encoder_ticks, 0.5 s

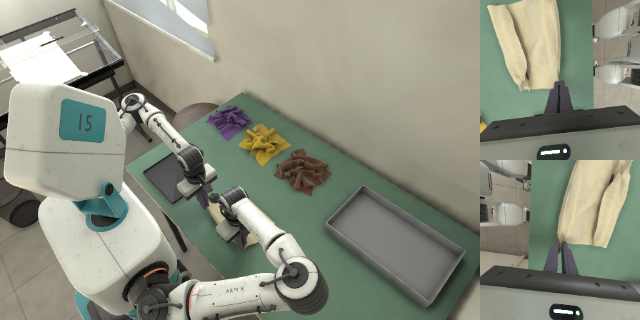R joints 118 42 -116 129 -78 73 -10, 336 -156 78, 0 0 -100, 100 1 0, 9. L joints 99 24 -96 118 97 -85 3, 342 50 76, 0 0 -100, -100 -1 0, 2. Torso joints 272. Base. Camera 82 -532 1025, 40 52 -76, 74 -67 -7
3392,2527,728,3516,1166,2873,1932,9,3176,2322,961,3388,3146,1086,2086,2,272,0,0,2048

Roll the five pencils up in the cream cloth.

3411,2513,767,3424,1231,2927,1856,2,3204,2321,996,3312,3192,1042,2014,0,272,0,0,2048
